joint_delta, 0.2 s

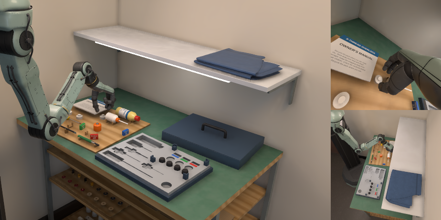R joints -65 12 113 -16 -92 22, 346 473 873, 0 0 -100, 79 61 0, 42, tips 19 25 149, 30 87 150, 8 87 150, -14 49 80. Torso joints 611. Base. Camera 467 -1253 1625, 11 91 -40, 99 -9 6

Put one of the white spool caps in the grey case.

R498487477500538512501t500500500i500500500m500500500r500500500 B500500500
